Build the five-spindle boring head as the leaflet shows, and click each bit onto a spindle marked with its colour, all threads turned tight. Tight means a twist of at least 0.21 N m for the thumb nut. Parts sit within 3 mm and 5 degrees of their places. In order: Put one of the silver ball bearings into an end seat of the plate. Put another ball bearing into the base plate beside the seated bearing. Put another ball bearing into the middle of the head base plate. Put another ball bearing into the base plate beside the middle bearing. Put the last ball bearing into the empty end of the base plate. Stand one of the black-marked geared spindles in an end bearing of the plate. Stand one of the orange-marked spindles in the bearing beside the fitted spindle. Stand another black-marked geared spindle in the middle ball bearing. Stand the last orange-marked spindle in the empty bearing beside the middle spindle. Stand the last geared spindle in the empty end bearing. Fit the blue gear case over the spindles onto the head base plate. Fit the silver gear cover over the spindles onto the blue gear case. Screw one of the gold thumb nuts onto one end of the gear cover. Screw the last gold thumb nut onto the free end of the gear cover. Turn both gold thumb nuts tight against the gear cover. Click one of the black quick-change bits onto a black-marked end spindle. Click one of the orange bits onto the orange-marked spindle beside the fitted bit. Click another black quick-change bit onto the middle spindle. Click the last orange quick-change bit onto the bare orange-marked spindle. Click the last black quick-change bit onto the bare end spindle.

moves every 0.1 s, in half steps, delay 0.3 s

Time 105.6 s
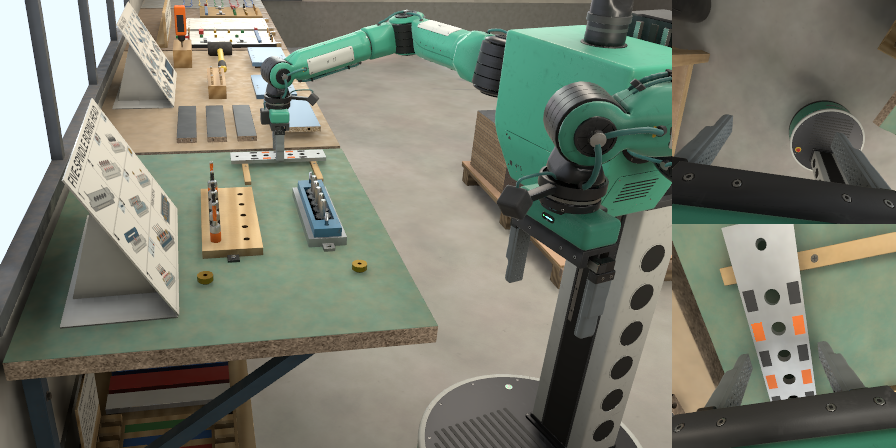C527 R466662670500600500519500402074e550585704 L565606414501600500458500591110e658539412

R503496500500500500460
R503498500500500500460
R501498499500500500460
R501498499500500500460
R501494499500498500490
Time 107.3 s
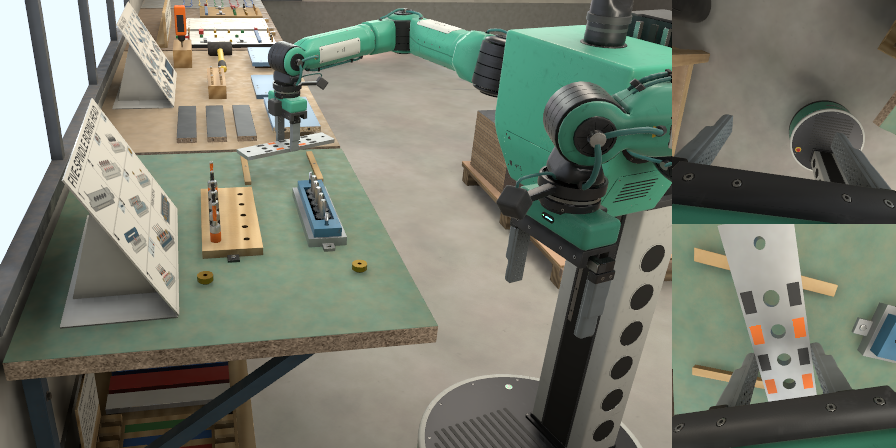C527 R474646646500600501560501420058e548584704 L565606414501600500458500591110e658539412

R525482432500462500500
R525482432500464500500
R525482432500464500500e465484475
R528482432499464499500e462482472
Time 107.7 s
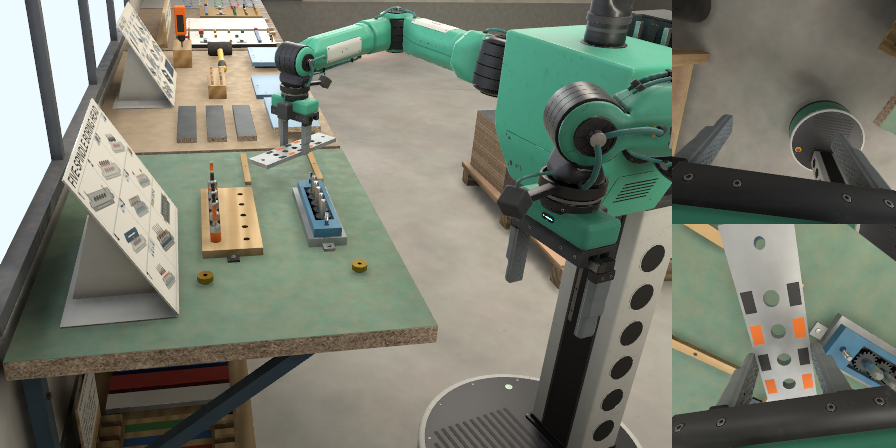C527 R480643631500600501580500440058e542583701 L565606414501600500458500591110e658539412

R528482432499462499500e461484471
R525484432500462500500e458484468
R525484432499464501500e458486465
R527486431499464501500e457484461
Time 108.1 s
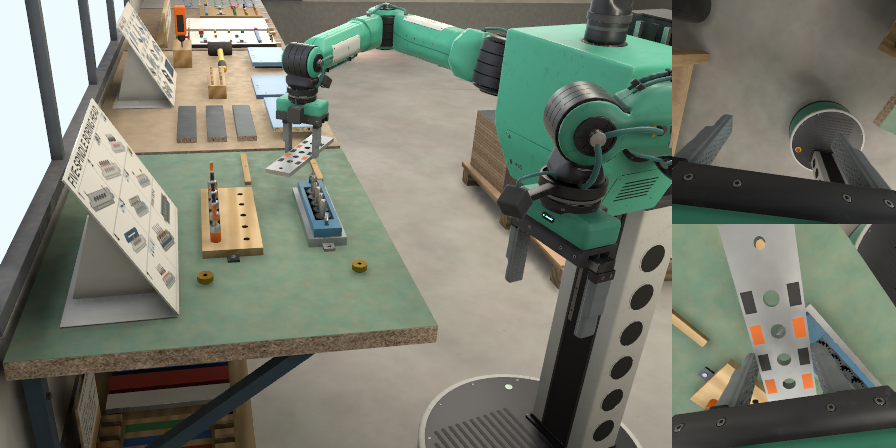C527 R485640616501600500594500466058e534580695 L565606414501600500458500591110e658539412

R528490432500462500500e453484453
R526492433500464500500e455482452
R523502439499468499500
R520512450499472499500
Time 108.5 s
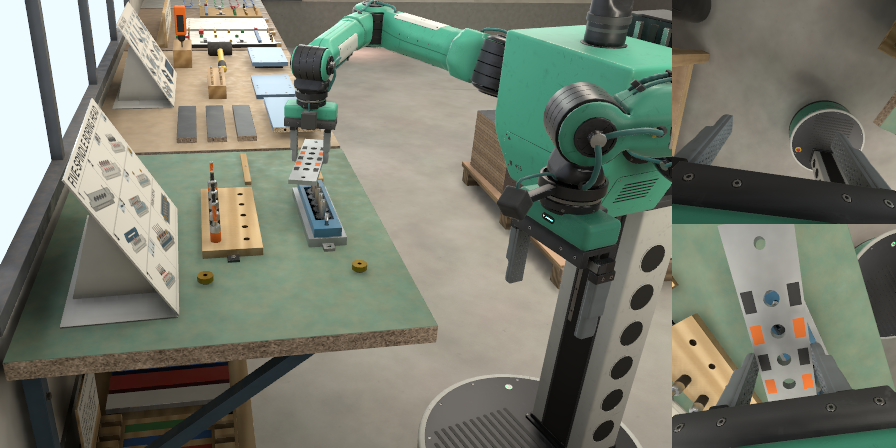C527 R490637600500600500600500494058e525577688 L565606414501600500458500591110e658539412

R513524470500482500500
R506528489
R503518500
hold
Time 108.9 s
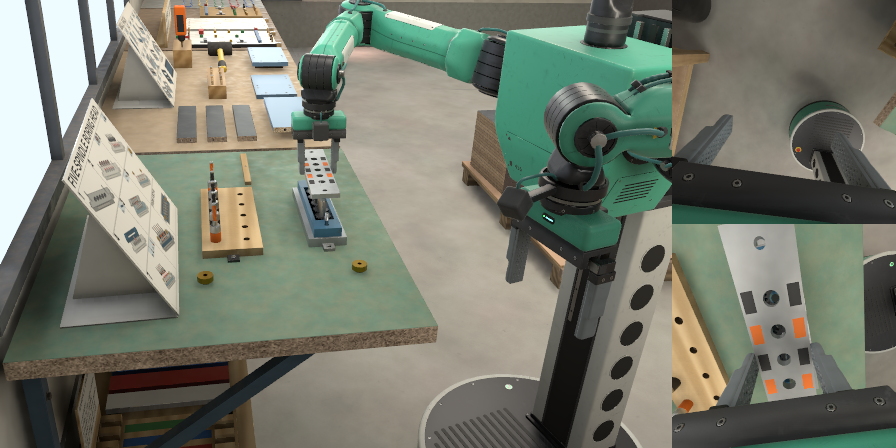C527 R494639588500600500598500517058e516575678 L565606414501600500458500591110e658539412

hold
hold
hold
hold
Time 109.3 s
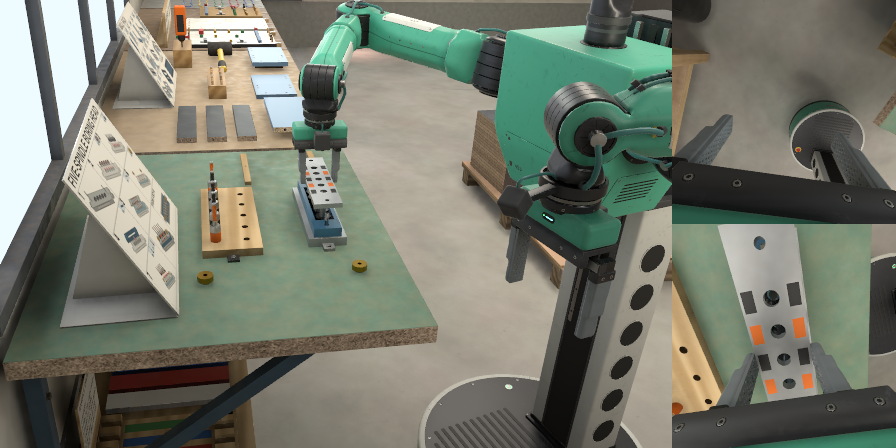C527 R495643587500600500598500518058e515576677 L565606414501600500458500591110e658539412

hold
R503496503
hold
R501496501
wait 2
R501504501
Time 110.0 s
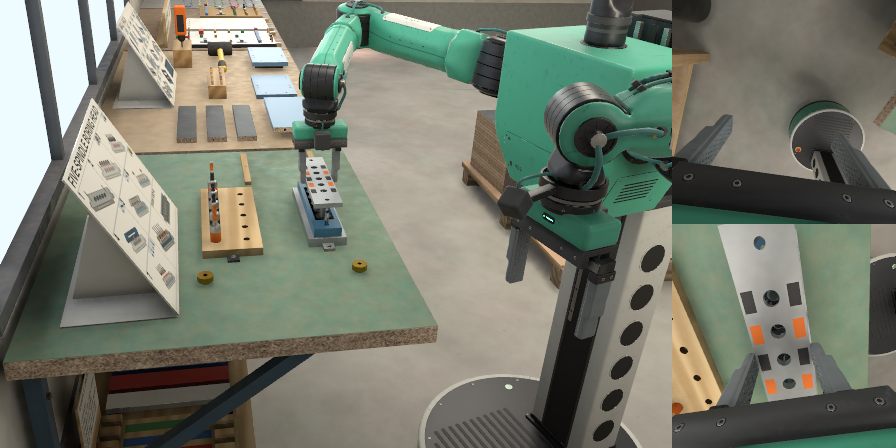C527 R495643588500600500598500518058e515576677 L565606414501600500458500591110e658539412

R503512503
R503516503500498500500
R501516501
R501516501
R501518501
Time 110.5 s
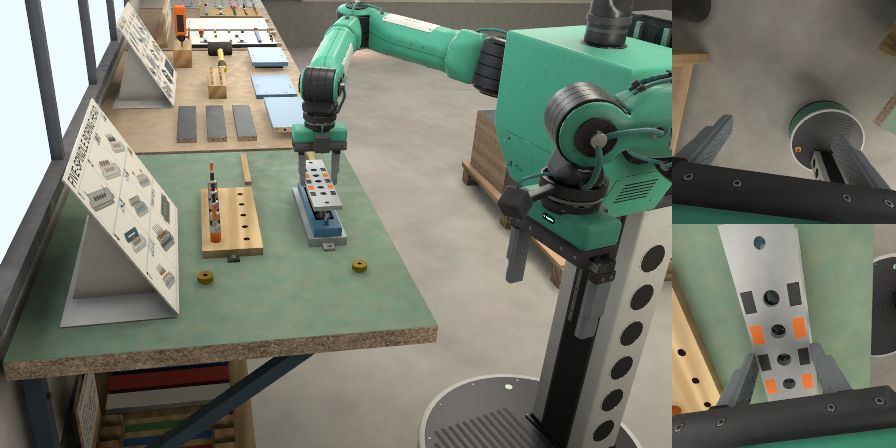C527 R495645588500600501598500518058e515577677 L565606414501600500458500591110e658539412

R503518500
R503516500
R506512497
R509508498
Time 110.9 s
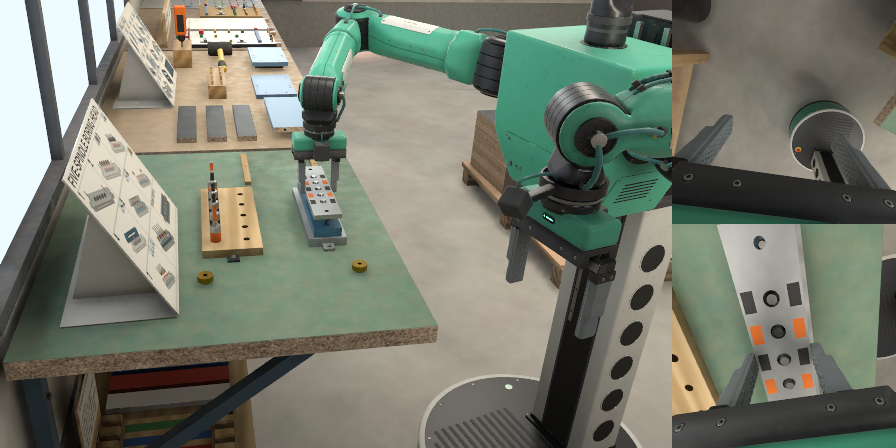C527 R495651588500600501598500519058e514579676 L565606414501600500458500591110e658539412

R500502503
R493500507
R494498500
R497498494499500501500
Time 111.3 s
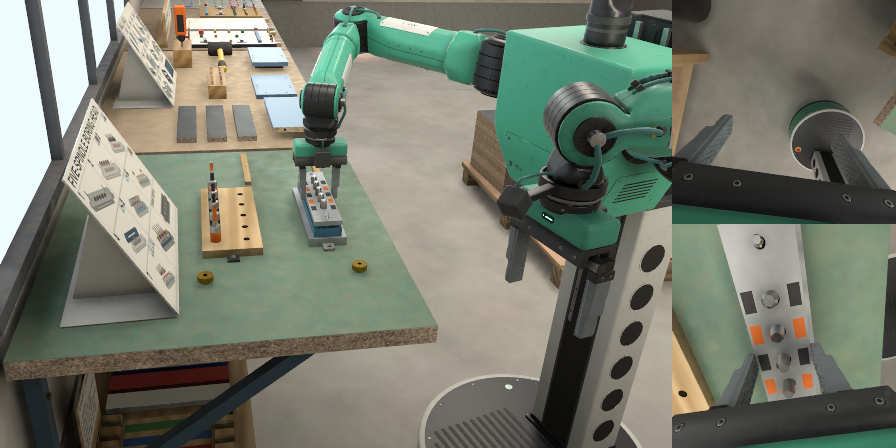C527 R495653588500600501598500519058e514579676 L565606414501600500458500591110e658539412

R503498500
R508498509
R505500506
R500500500
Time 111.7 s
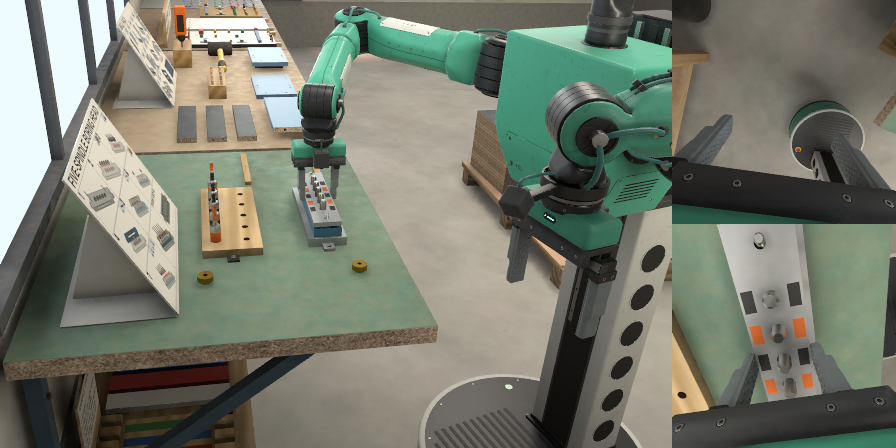C527 R494654588501600500598499519058e514580676 L565606414501600500458500591110e658539412

R499500499
hold
hold
hold
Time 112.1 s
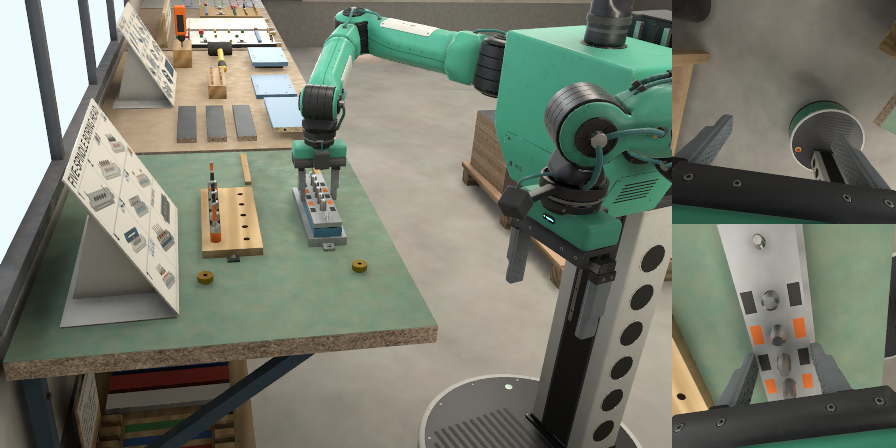C527 R494654588500600500598500519058e514580677 L565606414501600500458500591110e658539412

hold
R503500500
R503504500
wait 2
R501504501501500499513
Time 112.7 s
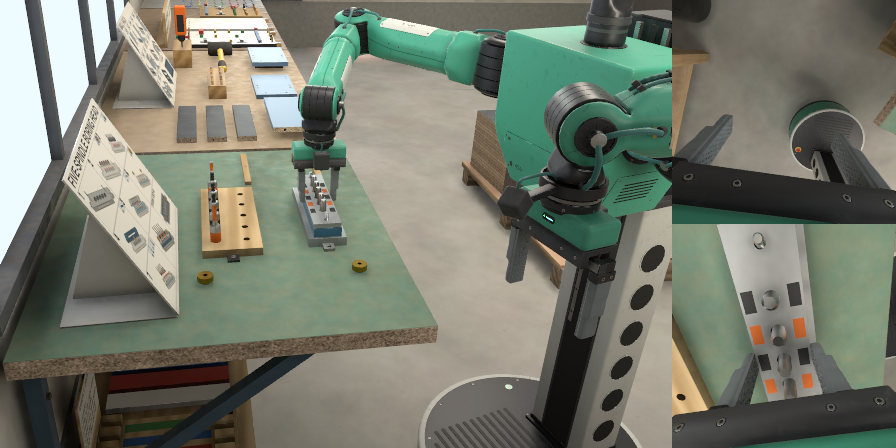C527 R494655588500600500598500519058e514580676 L565606414501600500458500591110e658539412

hold
hold
hold
R501488501e499490499
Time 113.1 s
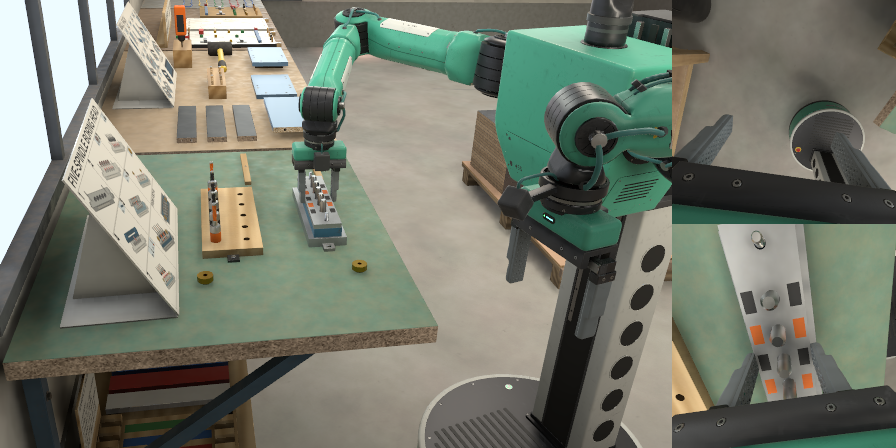C527 R495655588500600500598500519059e514580676 L565606414501600500458500591110e658539412

R501470501e501486501
R496448493499496501500e497482494
R486430478500492500497e487474479
R471432456500486500500
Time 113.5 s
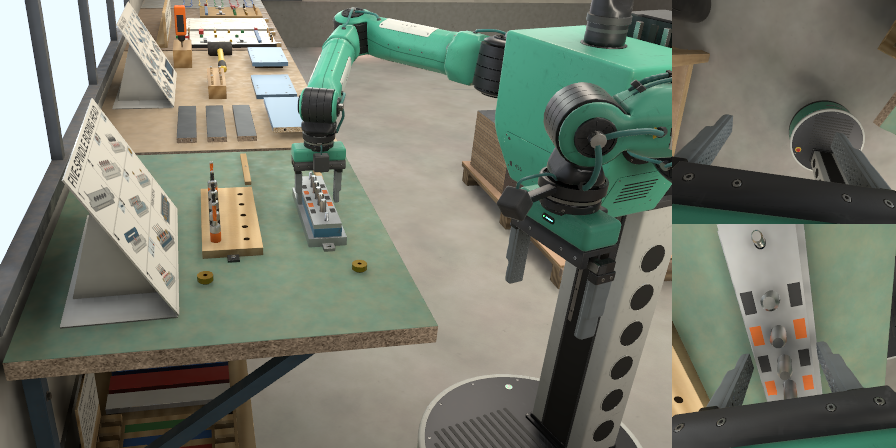C527 R494654588500600500598500519071e514579676 L565606414501600500458500591110e658540412

R454452434500478500496
R445472420500472500491
R442492415500472500500
R442504415500472500495
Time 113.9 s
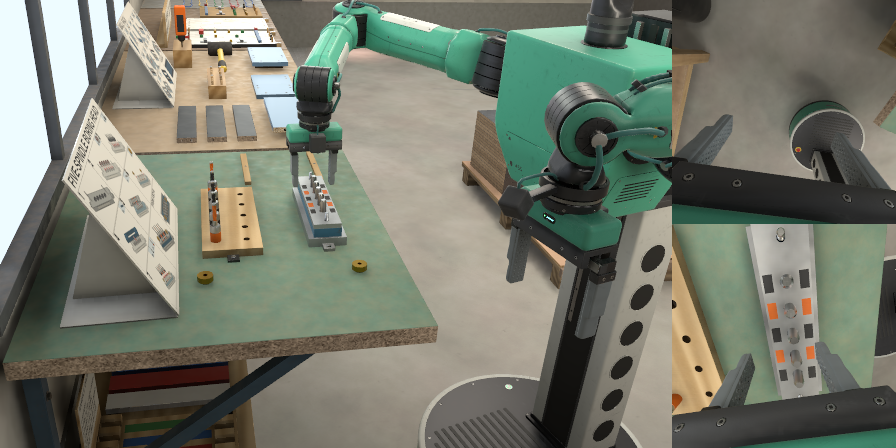C527 R491642583500600500597500525068e511575672 L565606414501600500458500591110e658540412

R441512416499470501500e460502404
R441518416499470501496e466506405
R442520417500472503500e470512401
R442522417500472503495e477512402
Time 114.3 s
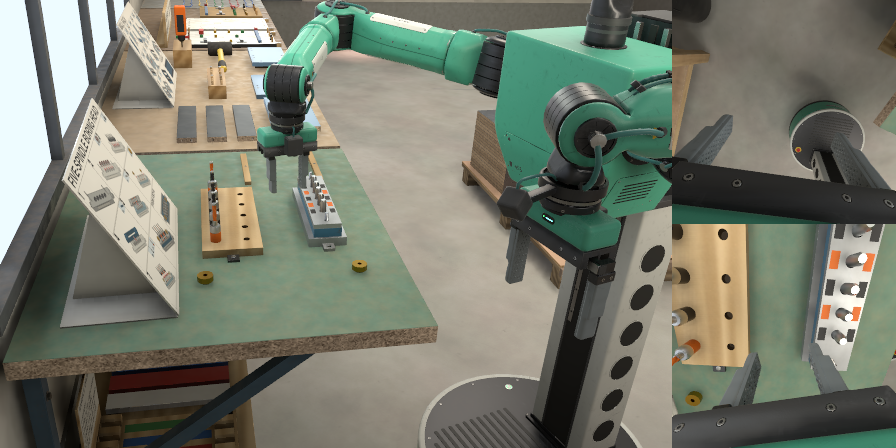C527 R478639564501600501589499545054e501573653 L565606414501600500458500591110e658540412

R441520416499470501500
R441522416499470501500
R439524417499472501500
R442526420499472501500
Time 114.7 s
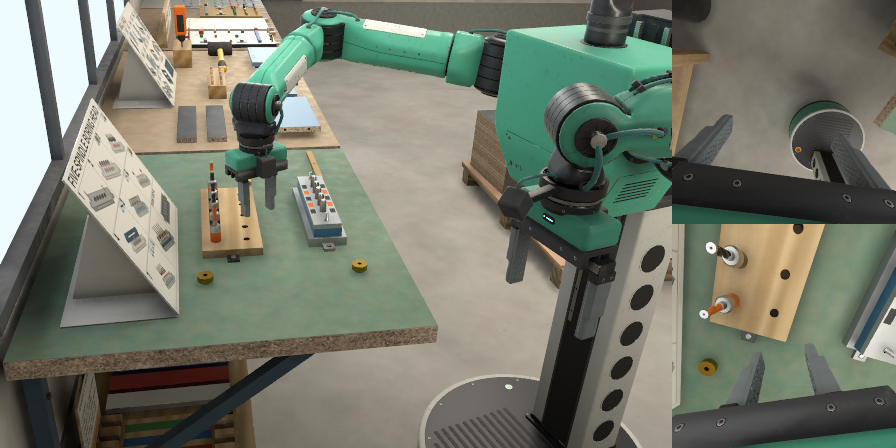C527 R464644545501600501577499564045e494574632 L565606414501600500458500591110e658539412

R446528425499474501500
R458532441500480503500
R475532469500488503500
R488524489499494501500
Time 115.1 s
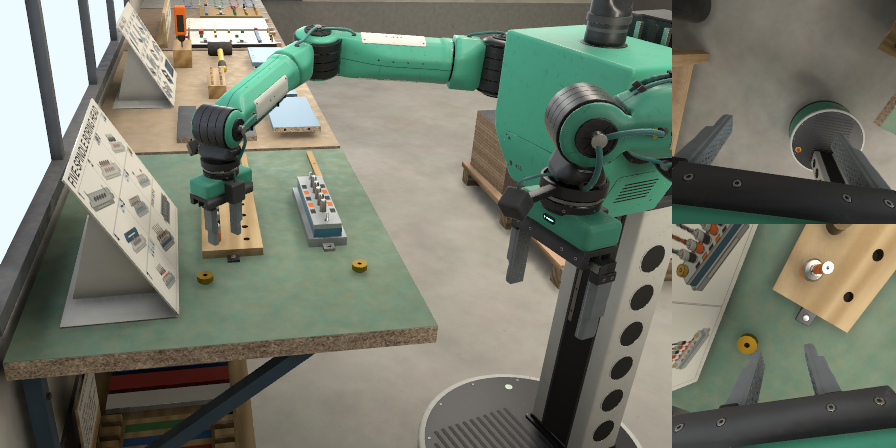C527 R451649526501600500561499579045e492580608 L565606414501600500458500591110e658539412

R496512501499498501500
hold
hold
hold
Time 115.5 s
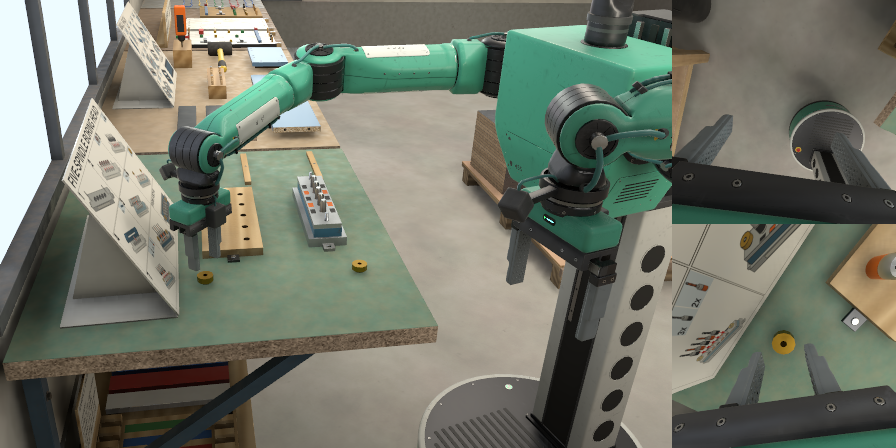C527 R444656517501600501552499585045e494585594 L565606413501600500458500591110e658539412

R503516503500498500500
R503536503500496500500
R501540504499496501500
R500532503
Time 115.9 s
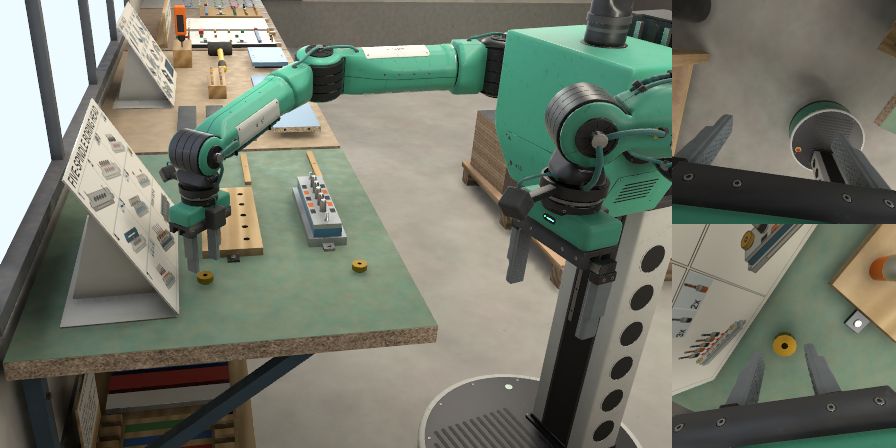C527 R444656517500600500552500585045e494586594 L565606414501600500458500591110e658539412

R501516501
R504504502500500500500
R503498503
R501498504500500500460
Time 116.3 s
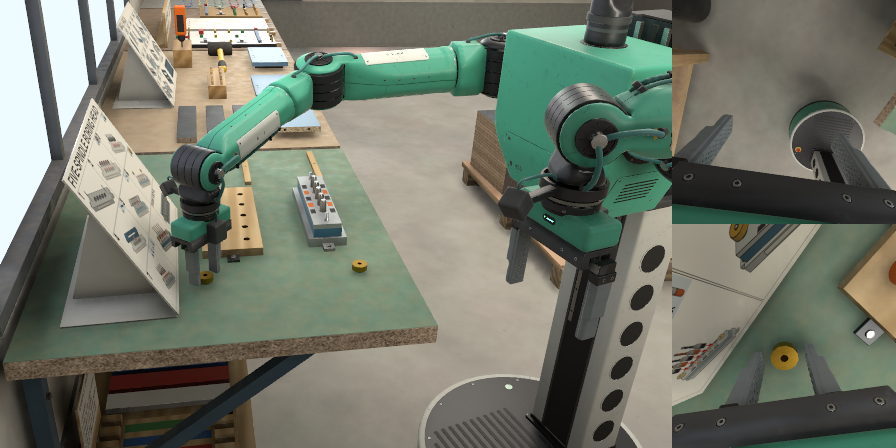C527 R444664517500600500550500587045e494590594 L565606414501600500458500591110e658539412

R500498503500500500460
R501498501500500500467
hold
R503494503
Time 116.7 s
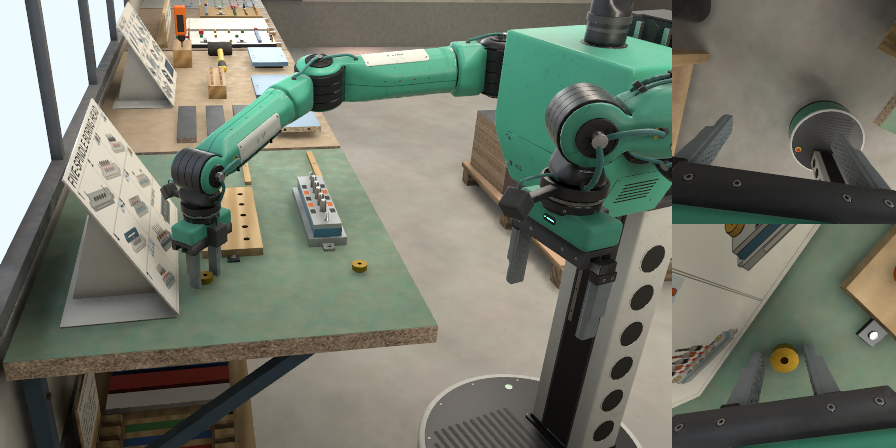C527 R444665517500600500550500587033e495590594 L565606414501600500458500591110e658539412

R504482507
R506470516500496500500
R518462541500490500500
R529460565500484500500
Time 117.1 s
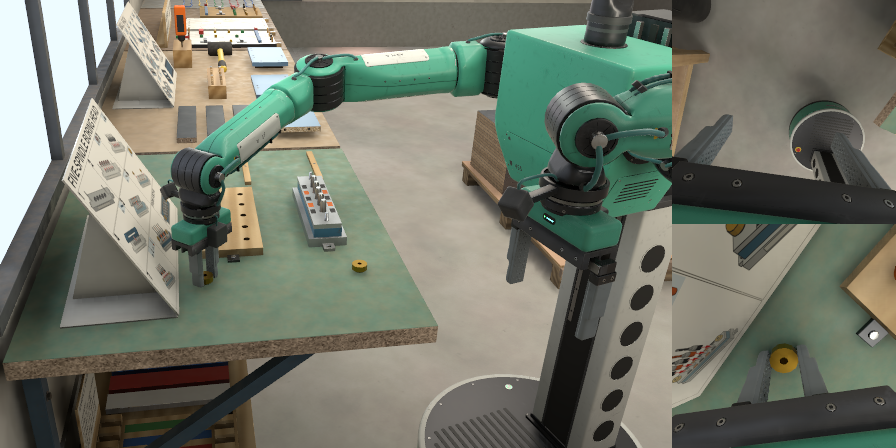C527 R444664517500600500550500587029e494589594 L565606413501600500458500591110e658539412

R538464584499480499500
R542468592499478499500
R541472594501478499500e504478601
R543476593501478499500e509480594
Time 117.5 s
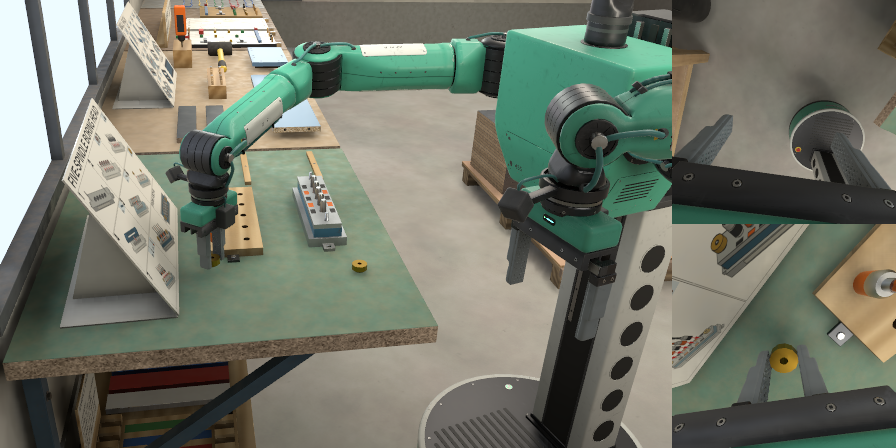C527 R449657527499600500542500591029e492584611 L565606414501600500458500591110e658539412

R543478593500478497500e515484594
R543478596500478497500e520486595
R543478596501476499500
R544478595500476500500
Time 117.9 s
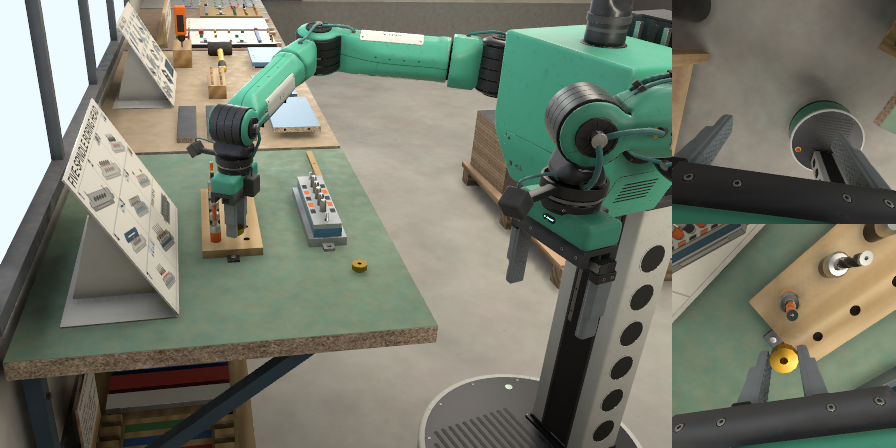C527 R457652545499600500528500596029e493580629 L565606414501600500458500591110e658539412

R544478595500478500500
R541478594501478499500
R541478594501476499500
R543480593501476499500
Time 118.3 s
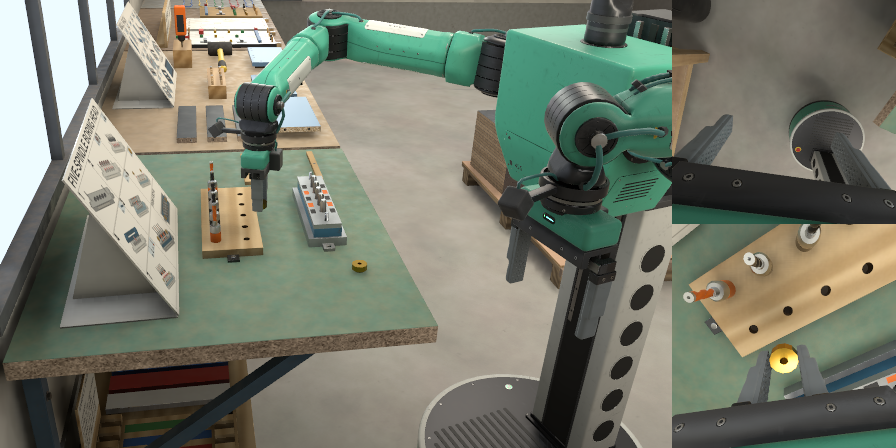C527 R467647565500600500511500599029e499577651 L565606414501600500458500591110e658539412

R544480595501478499500
R543480593501478499500
R544482595500476500500
R542486592500478500500
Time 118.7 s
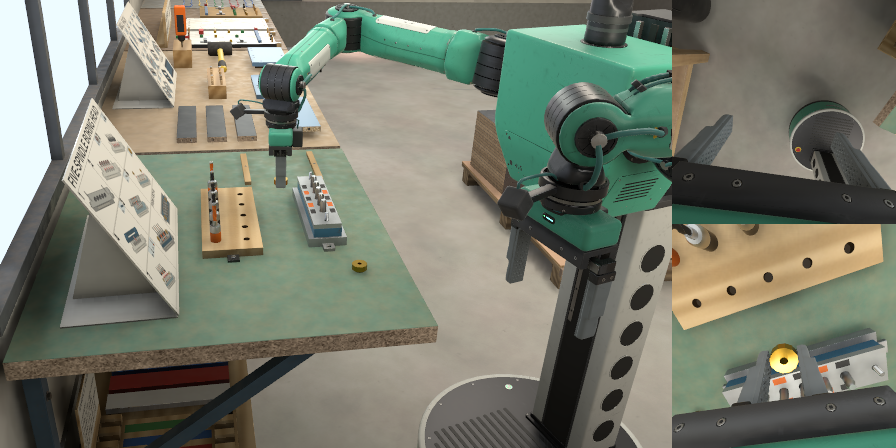C527 R476643585500600500493500600029e510577671 L565606414501600500458500591110e658539412

R538492581501480499500
R530502564501484499500
R518516538501492499500
R508524515
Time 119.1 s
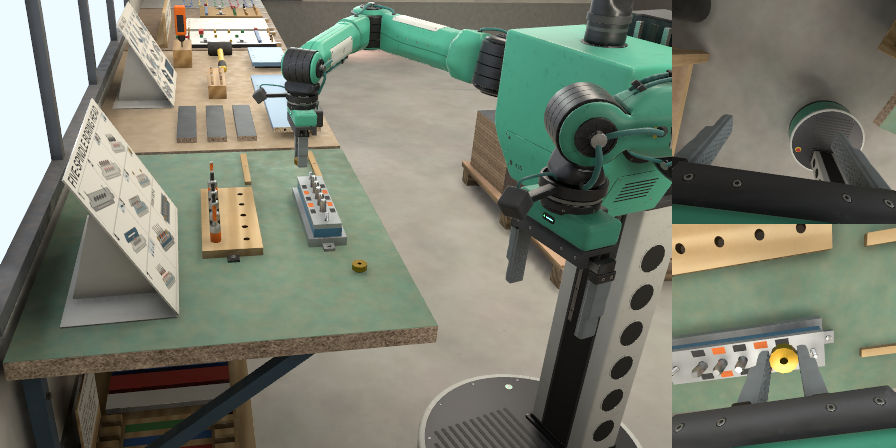C527 R485639605499600500476500597029e526579689 L565606414501600500458500591110e658539412

R501516501
R501504499
hold
R501498501499498501500
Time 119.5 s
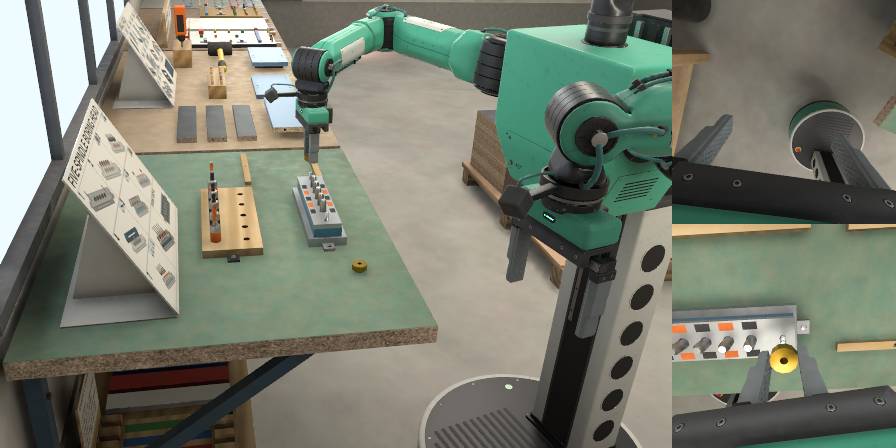C527 R490642614500600501469500595029e534582695 L565606414501600500458500591110e658539412

R501498501
R501498501500500500500
hold
R503508500
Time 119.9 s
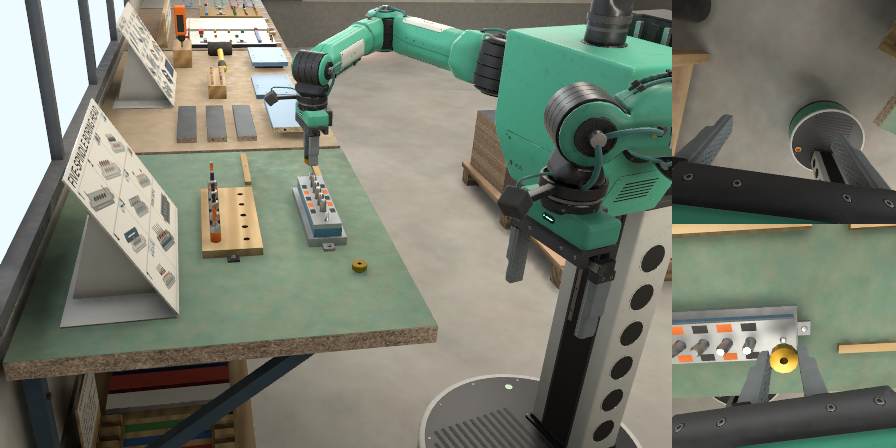C527 R489643614500600500468500595029e534582695 L565606414501600500458500591110e658539412

R503520500
R503522500
R503518500
R503516500
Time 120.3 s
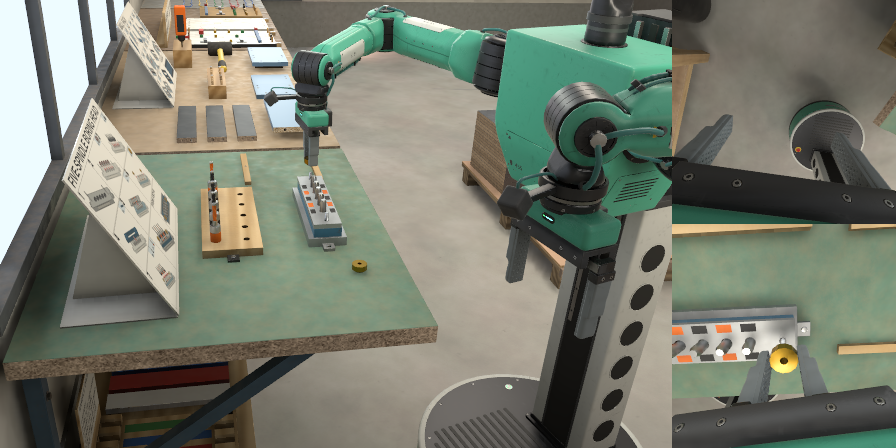C527 R489644614500600500468500595029e534582695 L565606414501600500458500591110e658539412

R503514500
R501514501
R501512501
R503506500
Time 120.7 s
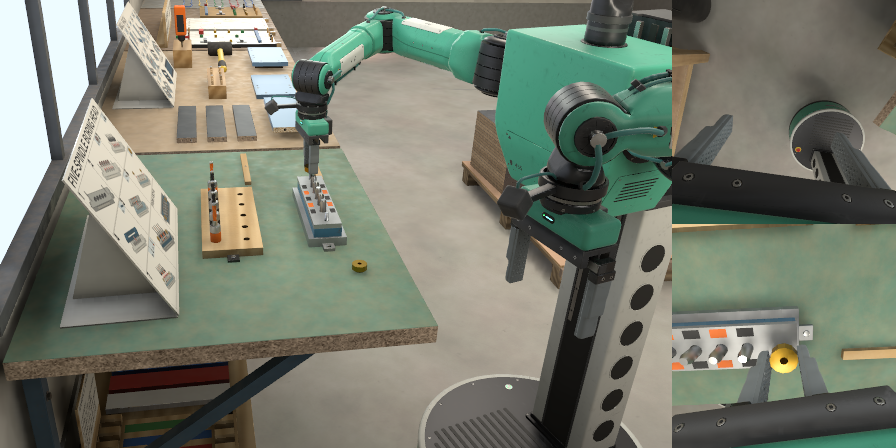C527 R490649614500600500468500595029e533583695 L565606414501600500458500591110e658539412

R501502501
hold
hold
hold
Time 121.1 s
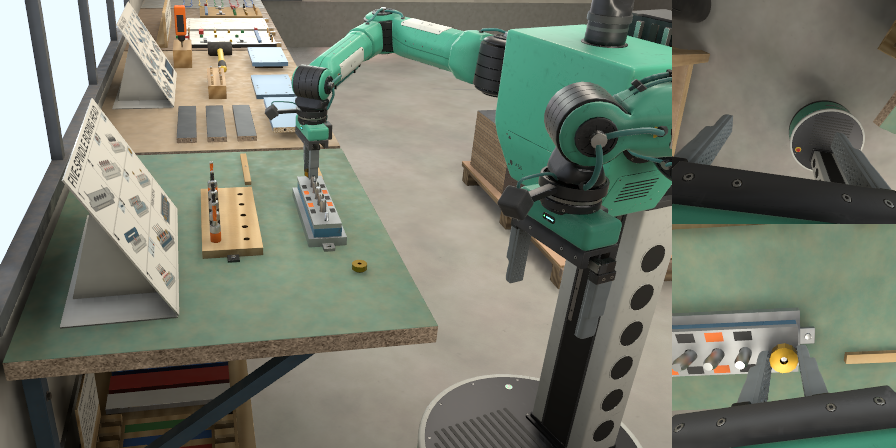C527 R490651614500600500468500595029e533583695 L565606414501600500458500591110e658539412

L504498499500498500500
L509498495500496500500
L515500489501492501500
L519502485503488503500
L525502483503484503500e526514499
L530504479503482503500e530514500
